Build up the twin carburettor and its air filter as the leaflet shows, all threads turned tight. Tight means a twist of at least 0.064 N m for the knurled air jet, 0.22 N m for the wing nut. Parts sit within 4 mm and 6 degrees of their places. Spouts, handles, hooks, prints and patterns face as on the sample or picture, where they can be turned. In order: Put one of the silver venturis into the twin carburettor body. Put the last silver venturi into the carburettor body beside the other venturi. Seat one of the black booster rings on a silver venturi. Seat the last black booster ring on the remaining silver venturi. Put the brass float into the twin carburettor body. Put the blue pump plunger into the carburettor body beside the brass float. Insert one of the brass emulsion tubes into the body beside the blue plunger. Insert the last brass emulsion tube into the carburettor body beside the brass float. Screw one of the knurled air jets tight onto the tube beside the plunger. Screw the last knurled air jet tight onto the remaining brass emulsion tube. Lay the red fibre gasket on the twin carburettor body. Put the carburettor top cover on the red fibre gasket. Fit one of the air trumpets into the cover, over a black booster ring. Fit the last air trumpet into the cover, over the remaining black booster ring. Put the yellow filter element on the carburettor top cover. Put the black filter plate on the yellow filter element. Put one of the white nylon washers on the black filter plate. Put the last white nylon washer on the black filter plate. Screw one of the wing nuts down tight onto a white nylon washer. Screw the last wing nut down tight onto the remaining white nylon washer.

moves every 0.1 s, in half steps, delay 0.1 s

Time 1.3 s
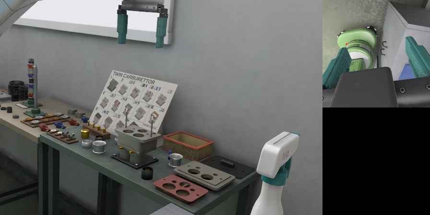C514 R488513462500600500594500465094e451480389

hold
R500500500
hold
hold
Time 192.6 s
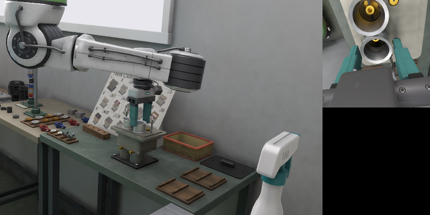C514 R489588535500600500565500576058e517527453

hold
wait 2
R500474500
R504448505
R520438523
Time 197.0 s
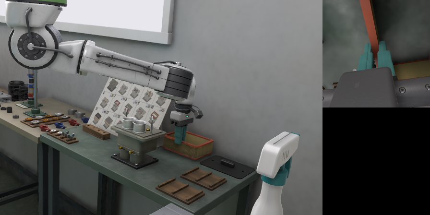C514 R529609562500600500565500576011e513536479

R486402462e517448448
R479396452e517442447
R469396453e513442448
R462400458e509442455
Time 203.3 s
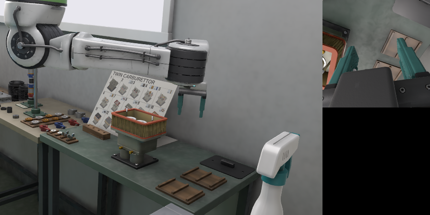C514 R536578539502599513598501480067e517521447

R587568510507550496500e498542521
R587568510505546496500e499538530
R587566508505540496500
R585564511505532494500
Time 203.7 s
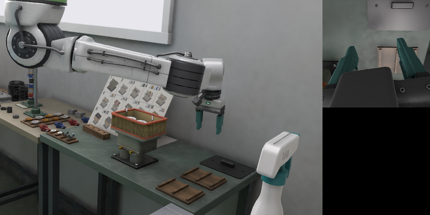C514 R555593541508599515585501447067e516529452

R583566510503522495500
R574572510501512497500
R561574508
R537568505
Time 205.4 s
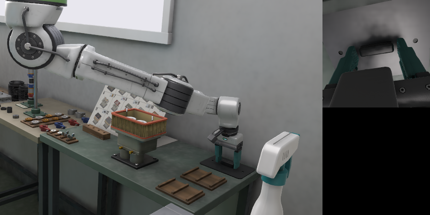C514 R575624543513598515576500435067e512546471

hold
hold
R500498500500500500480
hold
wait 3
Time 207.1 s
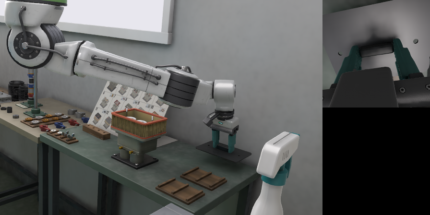C514 R566604543513598515576500435056e516535459

R431406501e505458463
R433404500e505452469
R433406500e505448475
R425414503
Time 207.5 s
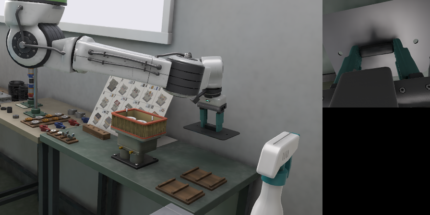C514 R554587543513598515576500435056e517529453

R415426502
R404446501
R393466500e500484492
R387480502e501486497
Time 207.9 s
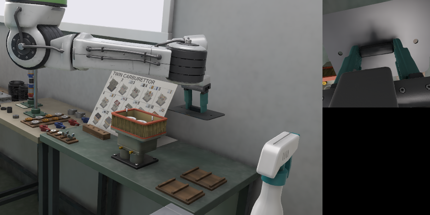C514 R534571543513598515576499435056e517520449

R385488502e501488504
R385494501
R383494501
R385502501
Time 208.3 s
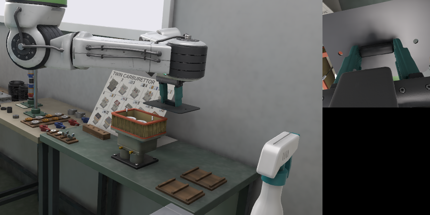C514 R513569543513598515576499435056e517519449

R387506502
R408516502
R442532502e500516525
R473536500e499518511
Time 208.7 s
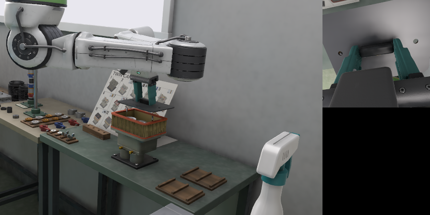C514 R491570543513598515576500435056e517520456

R489522499e500514500
Re500504500
hold
R501498502
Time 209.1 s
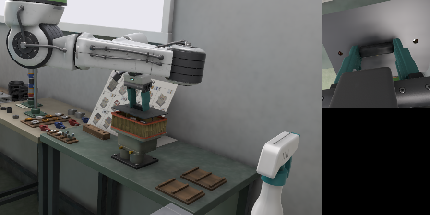C514 R487576543513598515576500435056e517523457

hold
hold
hold
R499500498
R499504498
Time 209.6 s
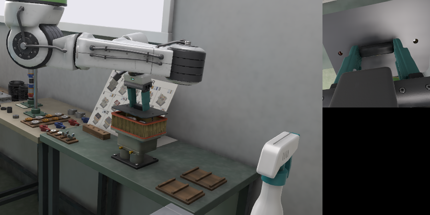C514 R487576543513598515576500435056e517523458

R499506498
R500508500
R500508500
R500508500
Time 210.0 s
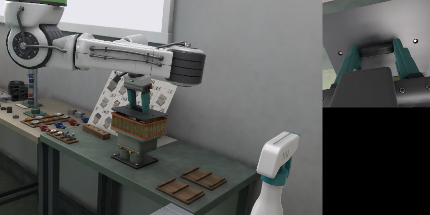C514 R487577543513598515576500435056e517524457

R499508498
R499508498
R500506500
R500506500
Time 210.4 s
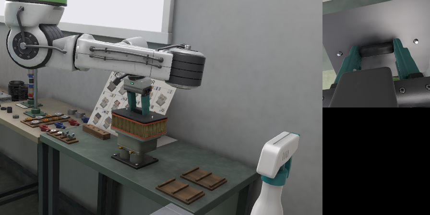C514 R487579543513598515576500435056e517525457

hold
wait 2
R500500500500500500510
R500500500500500500508
hold
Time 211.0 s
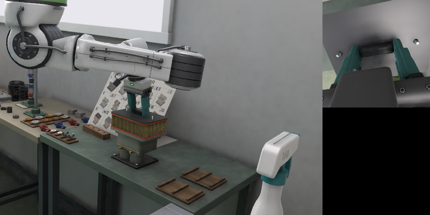C514 R487580543513598515576500435056e517526457

hold
hold
hold
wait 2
R496470501
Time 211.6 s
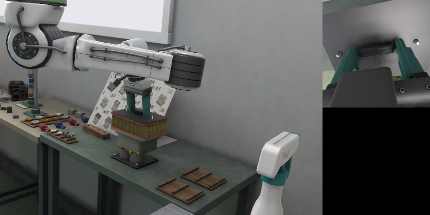C514 R487580543513598515576500435064e517526457

R489442506500498500500
R460434521500490500500e502452539
R432448538498482501500
R409472550497466503500
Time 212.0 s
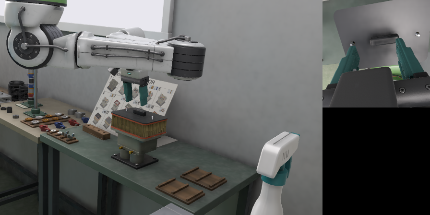C514 R480569548512598515580500440064e517518465

R399494553495450504500
R395514554493438504500e482504602
R397526553492430502500e474508603
R402538550492428502500e468514598
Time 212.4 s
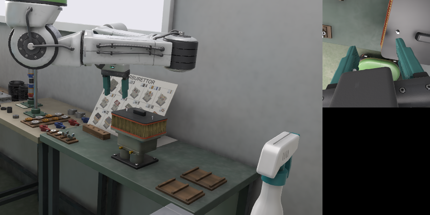C514 R458570559503599513598500479064e513518487

R406548548492428500500
R410554547492428500500
R411558545491430499500
R413558544493432498500
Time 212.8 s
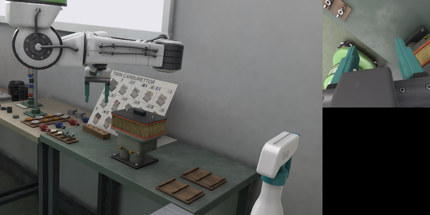C514 R439582569498600506595500531064e504524507

R414556546495434497500
R414558546495438497500e432518582
R414558546496444495500
R414558546496454495500
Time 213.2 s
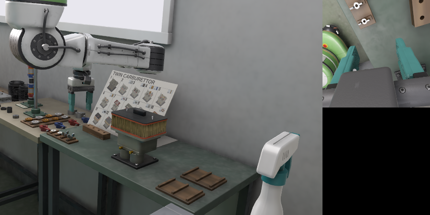C514 R423593577498600501575500566064e493527521

R414558546497464497500
R421562544500478500500
R432566536e429534541
R457564524502498499500
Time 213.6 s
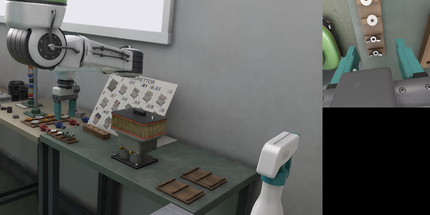C514 R406606587500600499558501581064e475534535

R481556512
R497534503
R500514500
hold
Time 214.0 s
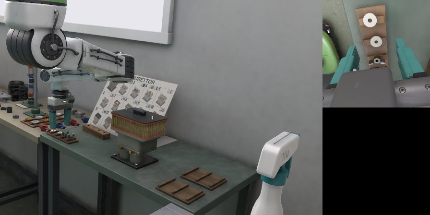C514 R401616589500600500558500582064e468540538

hold
hold
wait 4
R500512500500500500466
R499524498
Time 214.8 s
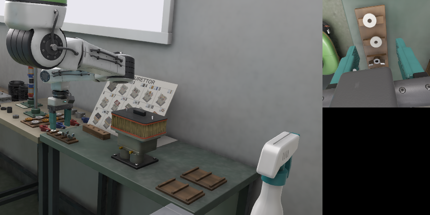C514 R401616589500600500558500581064e468540538

R499528498
R499524498
R500516500
R500508500
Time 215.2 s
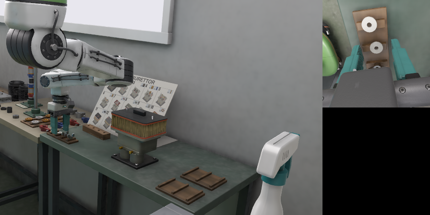C514 R401622589500600500558500581041e467544537

hold
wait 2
R500500500500500500483
hold
hold
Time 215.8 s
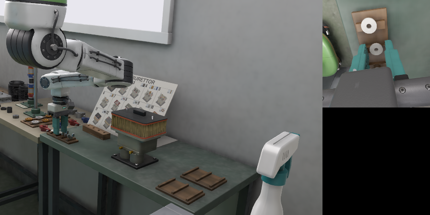C514 R401622589500600500558500581030e467544537

hold
hold
hold
R501484497
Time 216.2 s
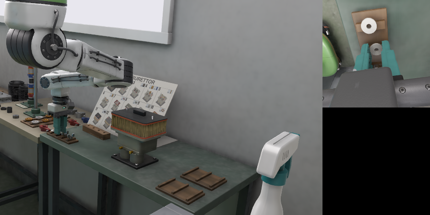C514 R401622589500600500558500581021e467544537

R505458496e515472500
R522438489500500500490e530458495
R545430475
R564430463
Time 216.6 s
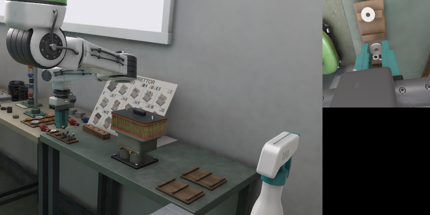C514 R404613587500600500558500582020e470539537

R574436456
R578442455e574462447
R580444454e572462442
R580444454e570460436
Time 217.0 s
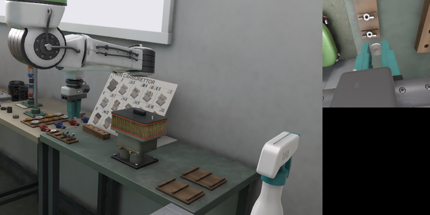C514 R420600578500600500558500582020e486531527

R580444454e563462434
R580444454e558460431
R580444456e553460429
R580446454e551460423
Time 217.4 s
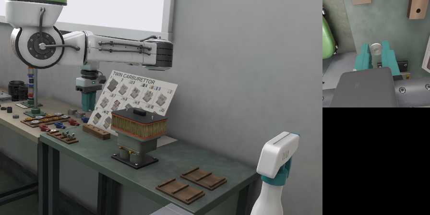C514 R439587567500600500558500582020e502521509

R580444454
R582446453
R582446453
R583454451
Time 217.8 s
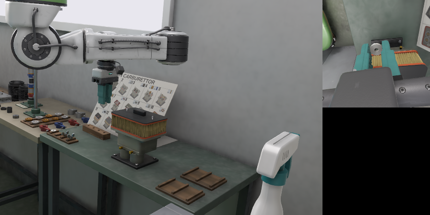C514 R454576559500600500558500581020e510515496

R587464450e526472408
R591474448
R591484448
R593492448
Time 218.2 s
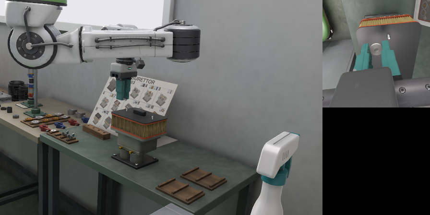C514 R473569548500600500558500582020e515510476

R595498447
R591506448e501504418
R585516450e499510423
R567528460e498518440
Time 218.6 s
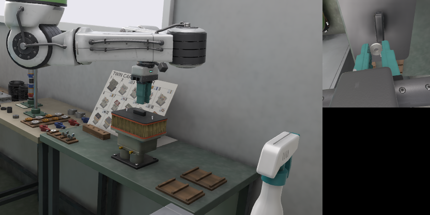C514 R494570536500600500558500582020e517512453

R541540477e499526469
R516538491e500524492
R506522498e499514498
R502508499e500504500
